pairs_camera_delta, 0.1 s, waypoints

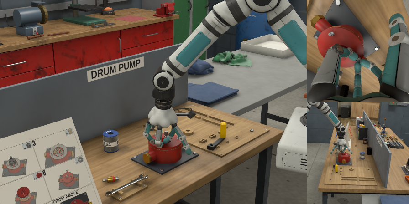R 31 149 1579, -2 91 42, -78 25 -57, 13, tips 0 -14 133, 102 -33 137, 8 12 132, -9 12 132, -104 -34 137. Base. Camera 1613, -1 -94 -35

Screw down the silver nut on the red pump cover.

position x=+0 y=+0 z=+0 grip=+1 thumb thumb_x=+0 thumb_y=-1 thumb_z=+0 index index_x=+1 index_y=+0 index_z=-1 middle middle_x=+0 middle_y=+0 middle_z=+0 ring ring_x=+0 ring_y=+0 ring_z=+0 little little_x=-3 little_y=-1 little_z=-2 | base forward=+0 left=+0 turn_left=+0.0
